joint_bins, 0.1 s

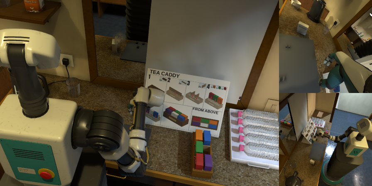R joints 15 12 99 38 -85 -41, 485 -224 127, 0 0 -100, 68 73 0, 52, tips 15 13 124, 24 80 126, 6 80 125, -10 40 66, -22 39 60. Torso joints 430. Base. Camera -529 -341 1230, 73 8 -68, 13 -99 3

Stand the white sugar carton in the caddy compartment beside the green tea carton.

128 128 128 128 128 128 139 128 128 128 128 128 128 128 128 128 128 128 128 128 128 128 128 123 140 139
